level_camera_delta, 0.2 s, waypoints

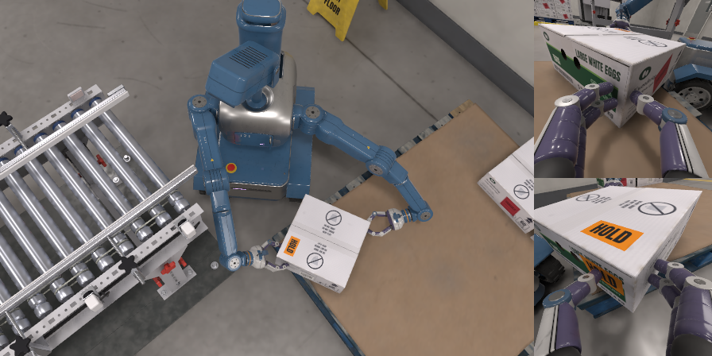R 120 2075 532, 87 43 22, 24 2 -97, 67, tips 0 -38 147, 12 49 147, -12 43 148. L 496 2086 658, -95 23 -24, -26 -7 96, 18, tips 0 18 146, 12 -21 147, -12 -14 144. Camera 2308, 3 92 39, 100 -3 0

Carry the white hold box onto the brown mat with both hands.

R509500503501500498485t500516498i500482500m500484499 L492501496499501501485t500482494i500516495m500514495
